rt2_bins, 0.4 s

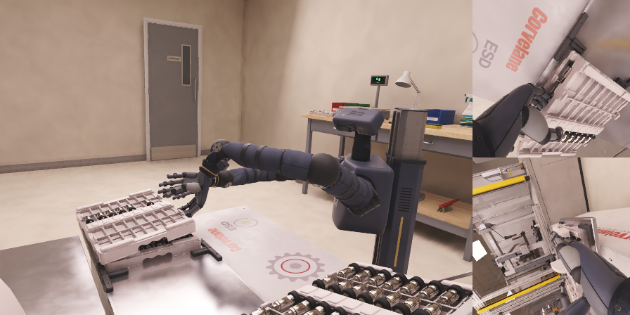R 683 328 866, 12 78 62, 74 35 -58, 27, tips 56 104 74, 26 139 103, 4 153 102, -18 145 97, -40 123 85. L 640 498 803, 83 46 -31, 30 11 95, 52, tips 15 -13 124, 21 -80 125, 3 -80 125, -12 -82 121, -28 -83 109. Camera 260 1369 1158, 21 -95 -21, -97 -22 4

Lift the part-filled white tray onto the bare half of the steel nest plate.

0 128 128 128 128 128 128 180 128 128 128 128 129 127 128 128 128 128 128 128 128 128 128 130 130 128 129 128 89 121 128 128 128 128 128 129 129 128 129 128 129 128 128 128 128
